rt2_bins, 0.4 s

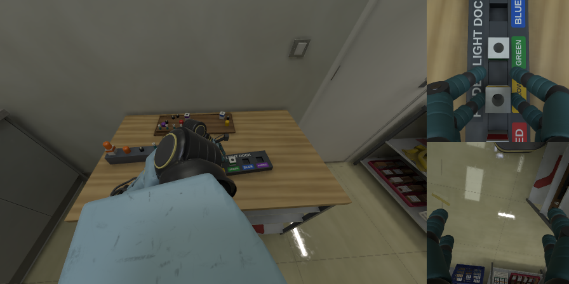R 411 -182 273, 0 0 -100, 0 100 0, 112, tips 19 -66 131, 19 66 131, -19 66 131, -19 -66 131. L 214 446 80, 47 -6 -88, -13 -99 0, 26, tips 19 21 131, 19 -21 131, -19 -21 131, -19 22 131. Base. Head 74 47. Camera 73 77 617, 18 65 -73, 96 -27 0

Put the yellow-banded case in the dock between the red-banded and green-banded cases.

0 128 128 128 128 128 128 0 128 128 128 128 128 128 128 128 128 128 128 128 126 128 125 128 128 130 195 128 128 128 128 128 128 128 128 128 128 128 128 128 128 128 128 128
